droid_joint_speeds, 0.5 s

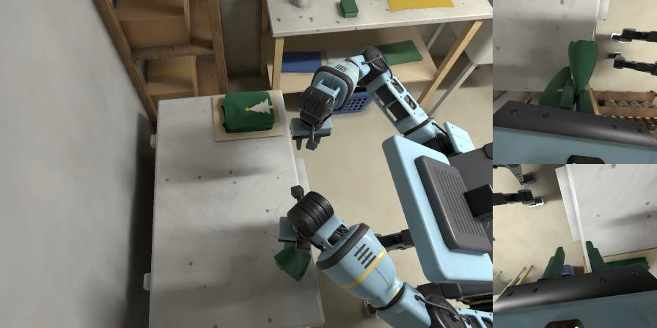R joints 160 56 -98 102 -65 107 -42, 469 -313 1029, -2 1 -100, 100 1 -2, 41. L joints 163 1 -106 55 129 -101 132, 553 9 1090, 0 0 -100, -98 18 0, 7. Torso joints 288. Base. Camera 684 229 1940, -2 -48 -88, -100 9 -3

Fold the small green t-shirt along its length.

[0.00, 0.00, 0.00, 0.00, 0.00, 0.00, 0.00, 0.63, 0.08, 0.17, 0.04, 0.43, -0.25, 0.30, 0.52, 0.93, -0.002, 0.000, 0.000, 0.000]
